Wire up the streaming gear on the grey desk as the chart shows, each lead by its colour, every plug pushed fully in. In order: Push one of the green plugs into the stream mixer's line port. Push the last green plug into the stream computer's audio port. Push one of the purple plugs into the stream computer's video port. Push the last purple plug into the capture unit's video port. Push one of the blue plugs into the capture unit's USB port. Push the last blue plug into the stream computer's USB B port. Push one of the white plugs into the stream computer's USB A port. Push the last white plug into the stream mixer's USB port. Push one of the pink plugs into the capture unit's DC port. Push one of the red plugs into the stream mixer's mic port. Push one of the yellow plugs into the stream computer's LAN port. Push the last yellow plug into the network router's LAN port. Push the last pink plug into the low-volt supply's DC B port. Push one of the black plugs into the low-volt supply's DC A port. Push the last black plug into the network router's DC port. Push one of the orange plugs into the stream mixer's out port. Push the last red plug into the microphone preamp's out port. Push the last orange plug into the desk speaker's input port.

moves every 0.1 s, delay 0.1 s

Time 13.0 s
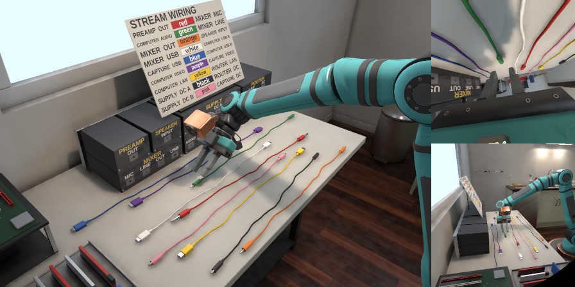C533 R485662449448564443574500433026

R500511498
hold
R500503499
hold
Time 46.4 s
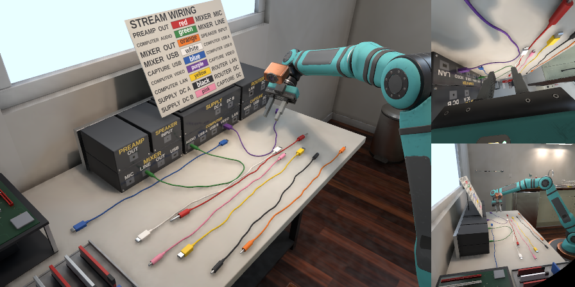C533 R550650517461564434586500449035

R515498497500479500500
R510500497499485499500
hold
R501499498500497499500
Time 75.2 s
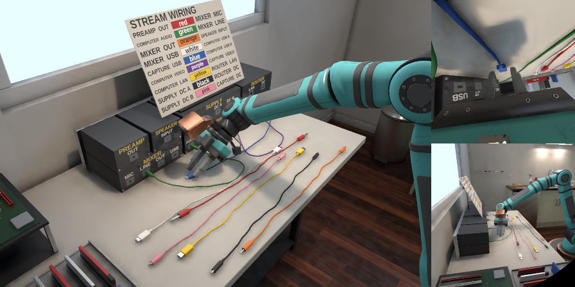C533 R480666458437564456557500418032

hold
hold
hold
R501499499500500500468
hold
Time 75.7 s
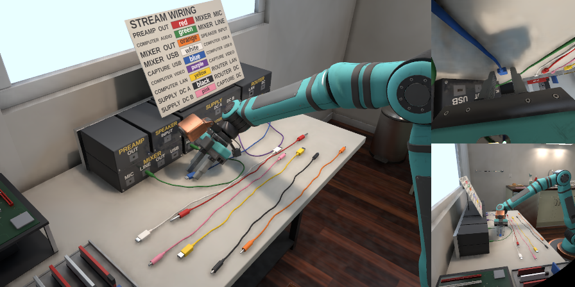C533 R480667458437564456557500418032

hold
hold
R500498500
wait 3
R501487500500502500500
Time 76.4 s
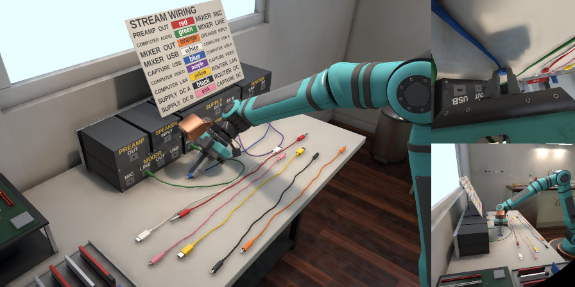C533 R480667458437564456557500418017

R502476501500505500500
R506467507501510500500
R511467513501515500500
R516473521501520501500
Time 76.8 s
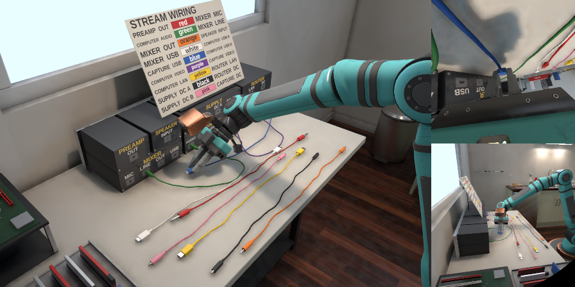C533 R481660459434565461551500414017

R519478526500522501500
R521483529500524500500
R522485530500524500500
R522487530501524500500
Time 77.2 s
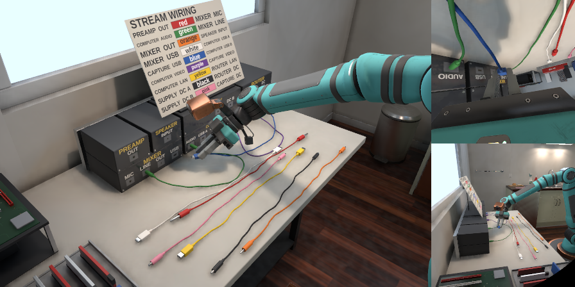C533 R487653468426564478527499404017

R522489530501524500500
R522493531501524500500
R522495531501524500500
R521499532501524500500
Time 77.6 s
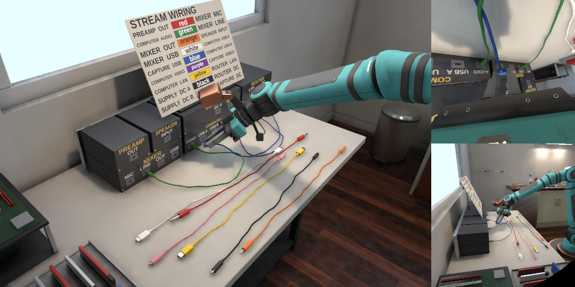C533 R494650479423564500500499400017

R521502532501525500500
R521505532501525500500
R521507532501525500500
R520509532501524500500
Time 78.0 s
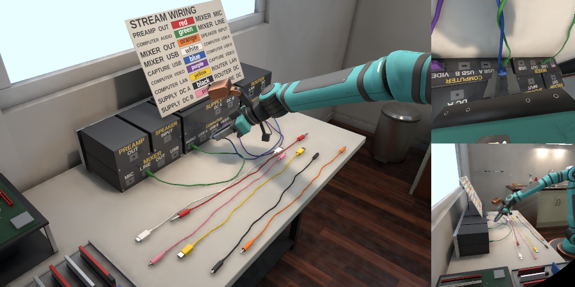C533 R501651490426564521472499404017

R519510532501524500500
R516513531501523500500
R511515530501522500500
R501519526501519500500
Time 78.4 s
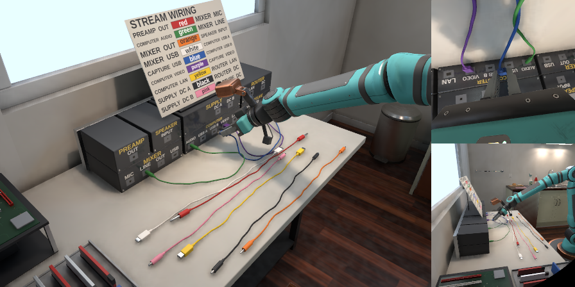C533 R507655501434563541447499415017

R492520521501515500500
R488516515501509500500
R489510511501505500500
R492503507
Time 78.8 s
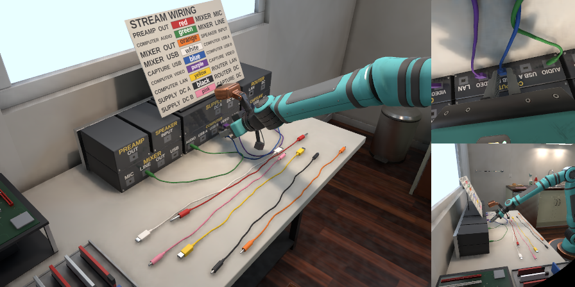C533 R505661508442563551434500425017

hold
R497500501
hold
hold
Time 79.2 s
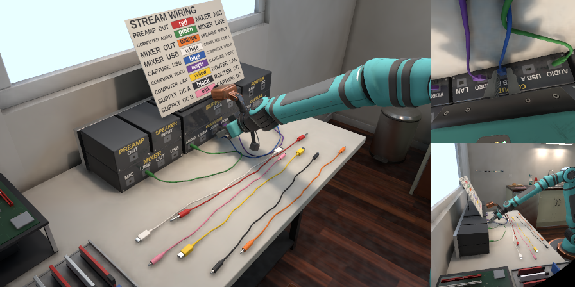C533 R504662510442563552433500426017

hold
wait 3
R500498500500501499500
R499498501
R498498502
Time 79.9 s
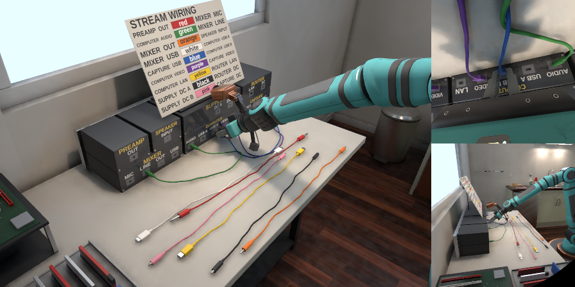C533 R503662510443563552433500426017

R498499502
R497498503
R496498503
R495498504
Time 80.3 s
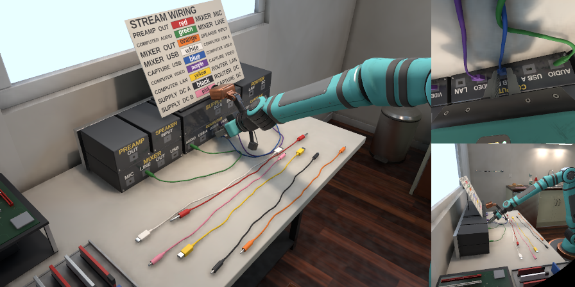C533 R502662511443564553432501426017

R494498505
R493498506
R492498506
R493498506
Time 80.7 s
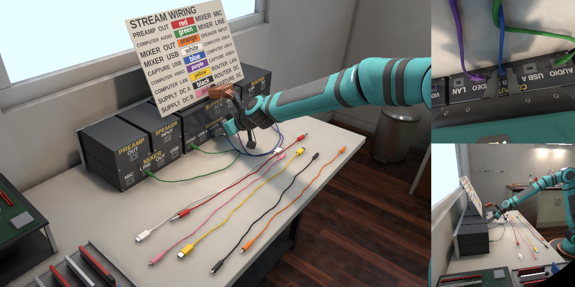C533 R501662512444564552432501426017

R495498504
R499498500
R501498498
hold
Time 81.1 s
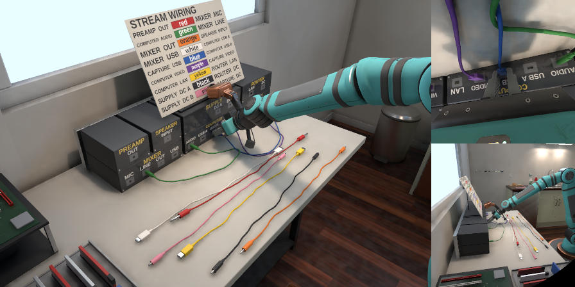C533 R501662513444564552433501426017

hold
hold
R501498498500500500512
hold
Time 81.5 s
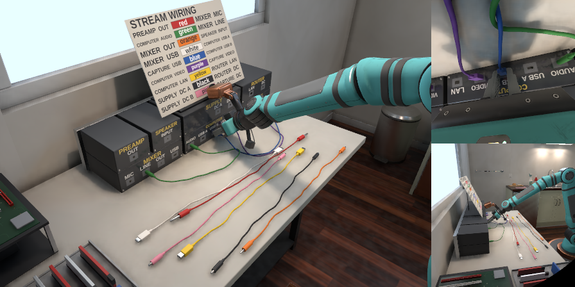C533 R501662513443564553432501426017

hold
hold
R501498499
R504489496
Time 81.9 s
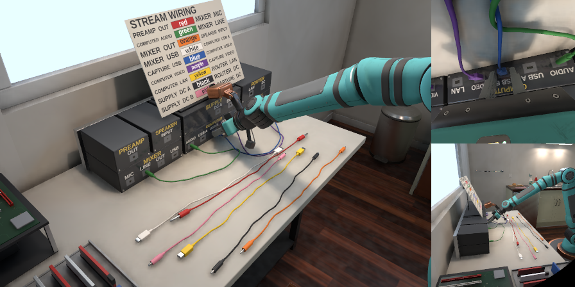C533 R501662512444564552432501426029

R508478493500501500500
R512472490499503500500
R514472488499505500503
R514479489498507499500
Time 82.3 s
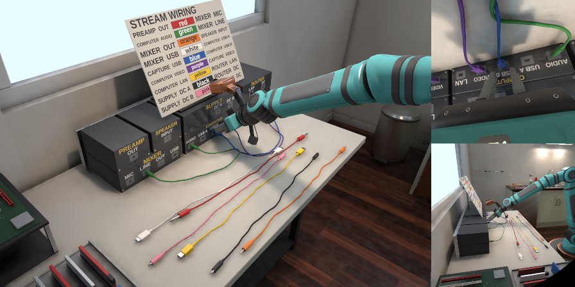C533 R504654510445564553430500428032

R513485490498509498500
R513490491498510498500
R514491491498510498500
R516490490498512498500
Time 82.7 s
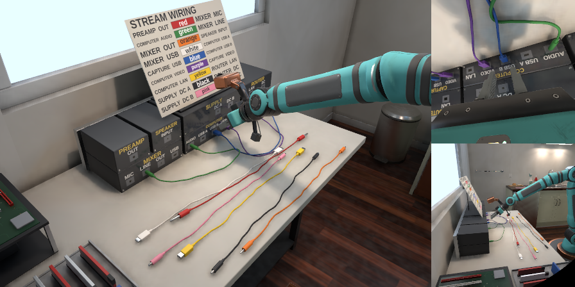C533 R509651507452567557423500436032

R518489489497513498500
R521487488497516497500
R525485486496519497500
R529484484496522497500
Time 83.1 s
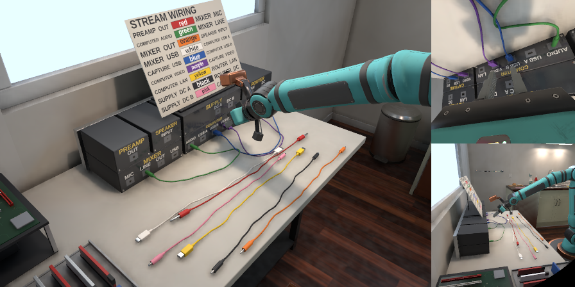C533 R515647503464570562413500450032

R530484483495524498500
R530485483496524498500
R529488484496525498500
R528491484497525499500
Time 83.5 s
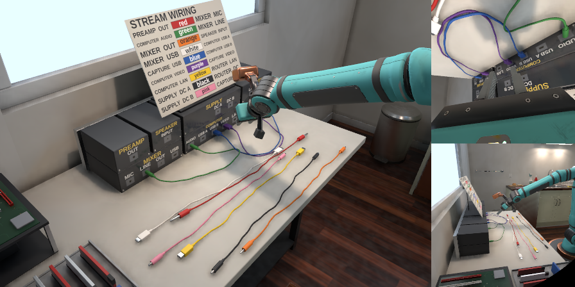C533 R525642498483574565403500475032

R527494485498525499500
R526497486499524500500
R524499487500524499500
R522502488501524499500
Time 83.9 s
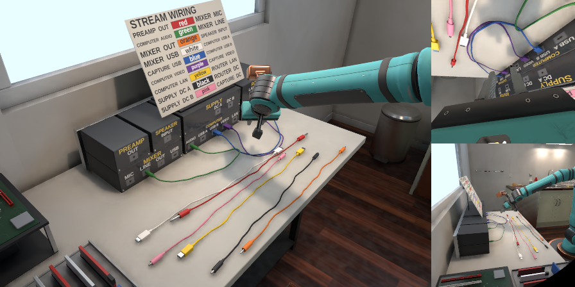C533 R534641493502575566400500504032

R521504489503525499500
R520507490504525499500
R518509491504524498500
R517511491505524498500
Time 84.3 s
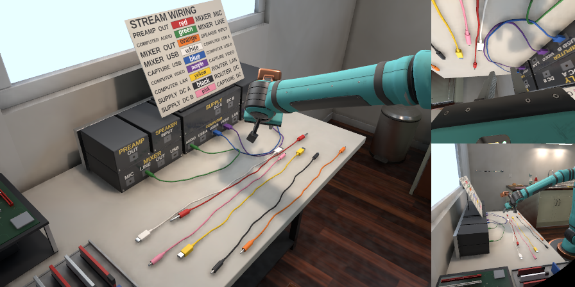C533 R541643490522572566405499532032

R516513492505524497500
R516513492505524496500
R515512493504523496500
R515513496504520496500
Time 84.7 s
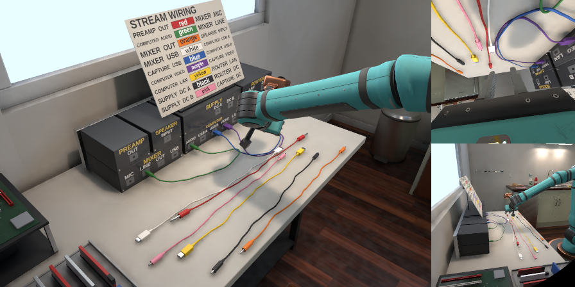C533 R546647488541567562417499556032

R516513500503516497500
R514512503501510498500
R511509505500505499500
R508505504
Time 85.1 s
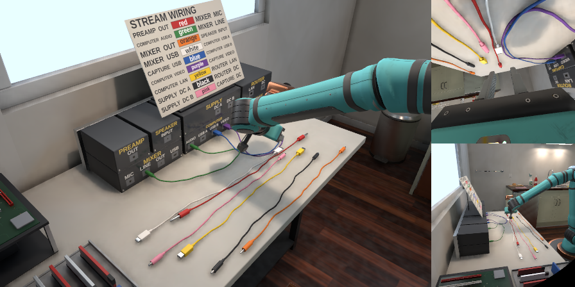C533 R551651489552564557426500567032

R505503503
hold
hold
hold
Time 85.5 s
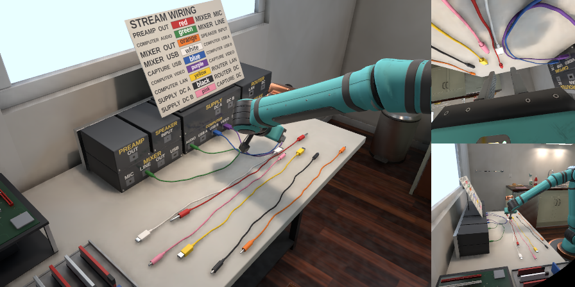C533 R552652489552564556426500568032

hold
hold
R501500500
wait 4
R503510502500501500490
R505521504500502500500
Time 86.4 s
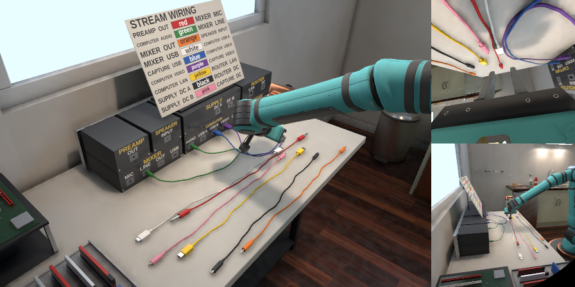C533 R552653490552564556427500568032

R505530506
R504531505
R503526502
R502519500
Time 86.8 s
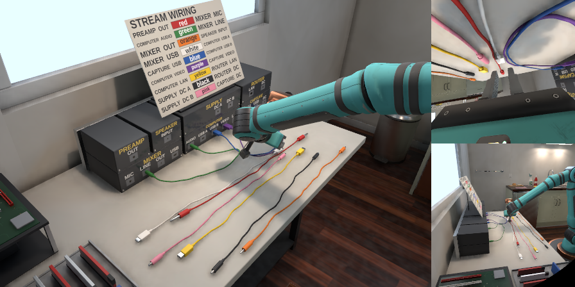C533 R553662492553564555428500569022

R501511500
R500506499
hold
hold
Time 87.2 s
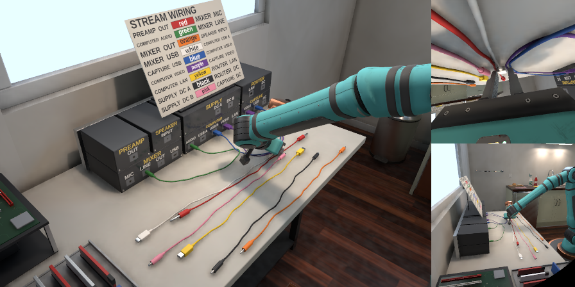C533 R553666492553564555428500569022

hold
R500501499500500500478
hold
hold
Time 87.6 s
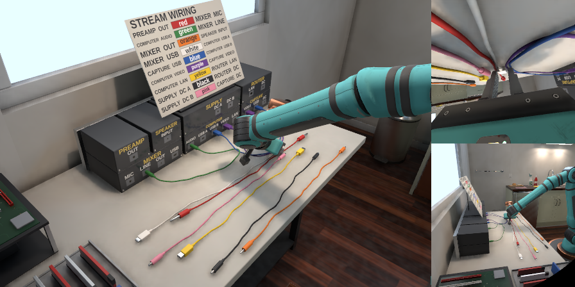C533 R553666492553564556428500569017

hold
hold
hold
R500490500499498501500
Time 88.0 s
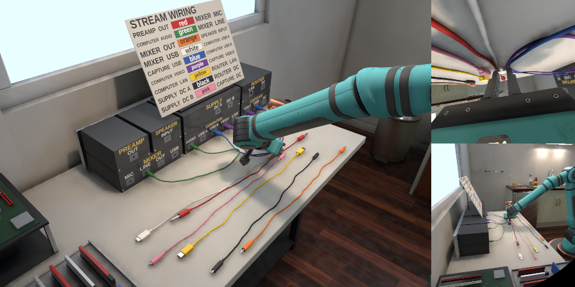C533 R553666492553564556428500569017

R499478500499494501500
R494467499498489502500
R489463498498484502500
R482467498497480503500
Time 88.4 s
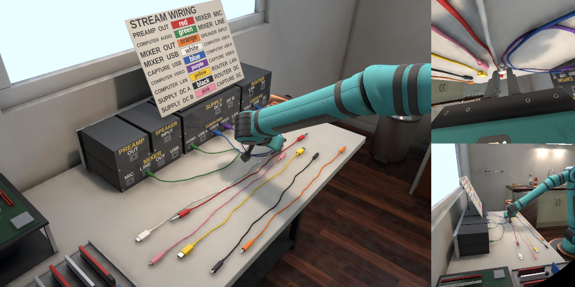C533 R552660492548565558423500563017

R478472497496478503500
R476476497495477504500
R476477497494477504500
R475479498494477503500
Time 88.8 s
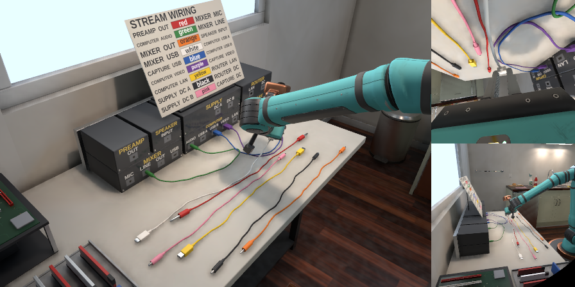C533 R545651491530570565409501542017

R474481498495477502500
R473484498496476502500
R472487498497476502500
R471491499498476501500
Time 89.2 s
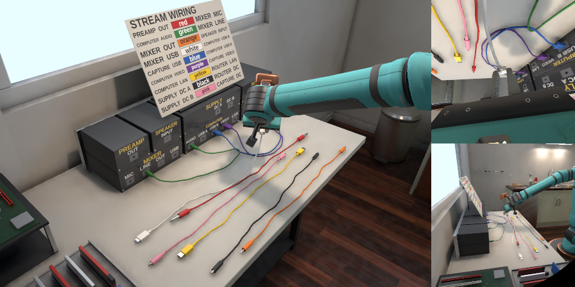C533 R536645490511574566401501516017

R470495500500476501500
R469499501501476501500
R468503502502476501500
R468507502504476501500
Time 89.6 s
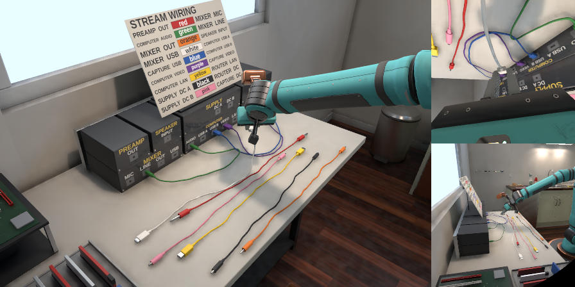C533 R526643491492575566401500488017

R467511503505477502500
R467513503506477503500
R466516503506477503500
R467517503506477504500
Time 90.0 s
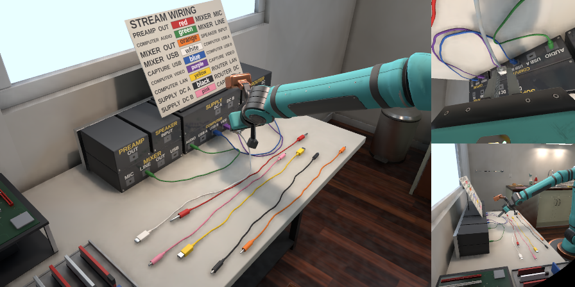C533 R514647492473571565408501462017

R468517503505477504500
R473515504504480504500
R478512504504484503500
R484510504503489503500
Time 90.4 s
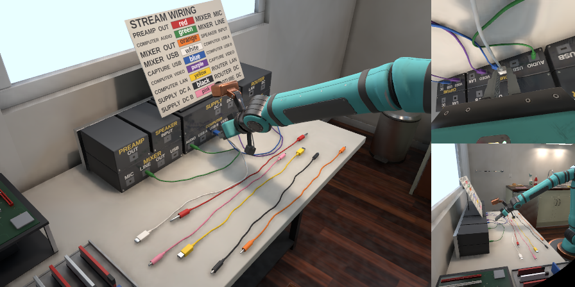C533 R504653493455566560420500440017

R488509503502492502500
R491508503501494501500
R493506503501495500500
R494506504500495500500
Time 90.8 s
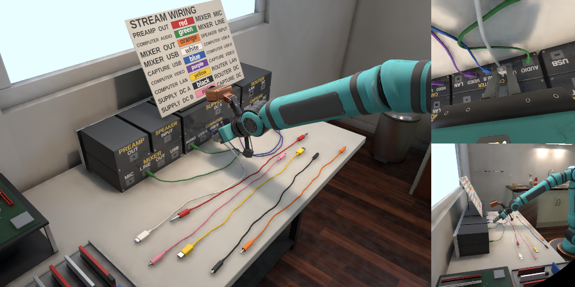C533 R499656494448564557426500432017

R495506504500496500500
R495506504500496501500
R495506504500496501500
R494505504500496500500
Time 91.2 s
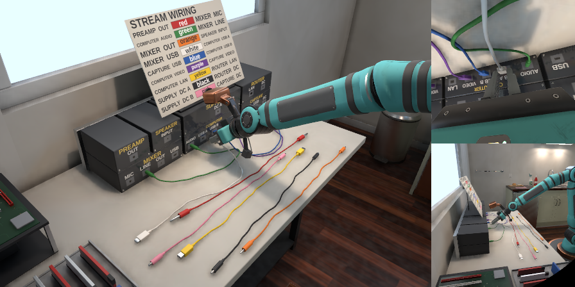C533 R497659496445564554430500429017

R494505505500496500500
R493504505
R493503505500498500500
R494501504
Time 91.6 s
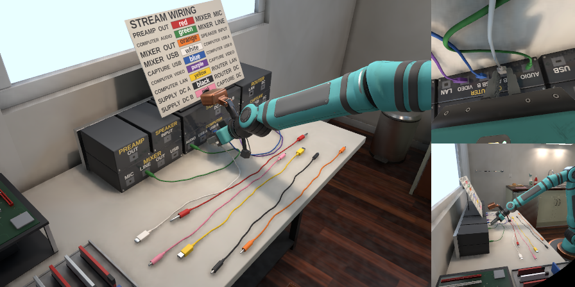C533 R495661498443564552433500426017

R496499503
hold
hold
hold
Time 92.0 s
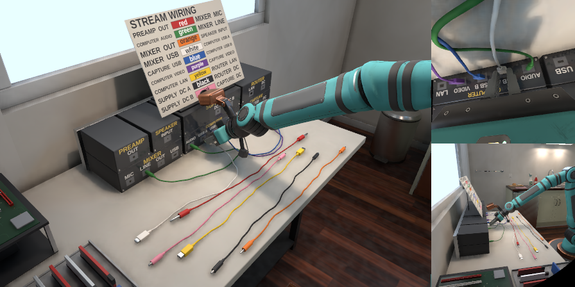C533 R494661499443564551433500426017

R500499500501499500500
R499499501502499500500
R499499501
R498499502
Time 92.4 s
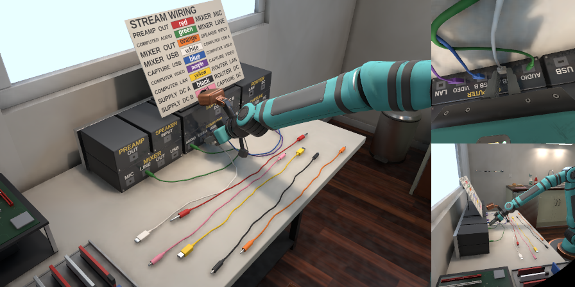C533 R493661499442563552434501425017

R497499502
R496499503
R495499504
R494499505
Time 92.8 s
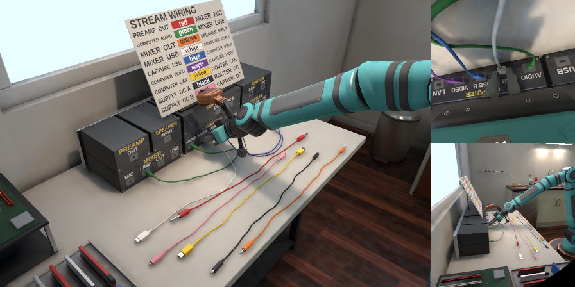C533 R492661500442563552434501425017

R493499506
R492499507
hold
hold
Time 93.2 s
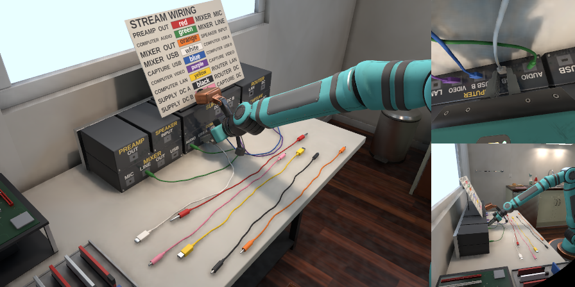C533 R491661501442564551434501425017

R498499501
R500499499
hold
R501499499
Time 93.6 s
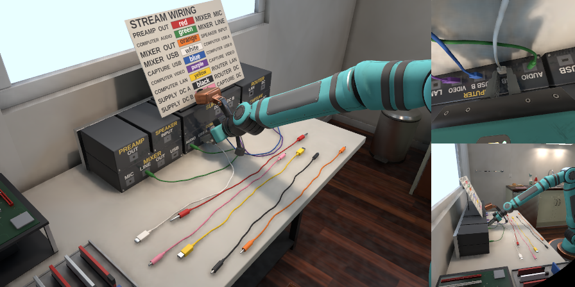C533 R491661501442563552434501425017

hold
hold
hold
R500499499500500500512
hold
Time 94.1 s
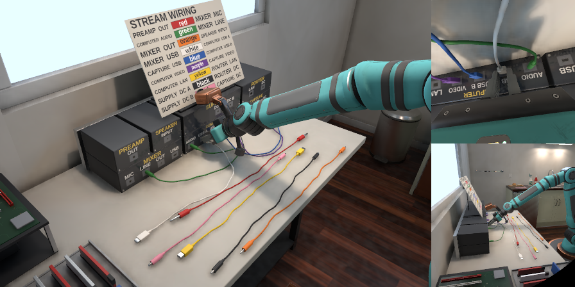C533 R491661501442563552434501425017

hold
hold
R503492497
R506482494
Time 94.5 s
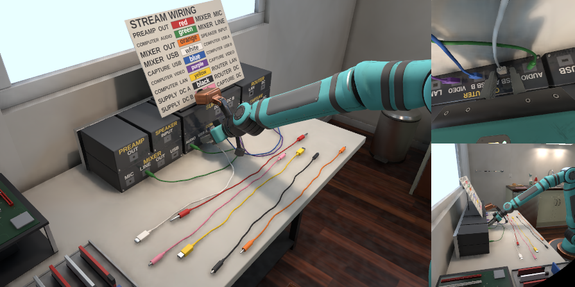C533 R491661501442563552434501425029

R506474487500498500500
R503472478500494500500
R496477468500488500503
R489483459500483500500
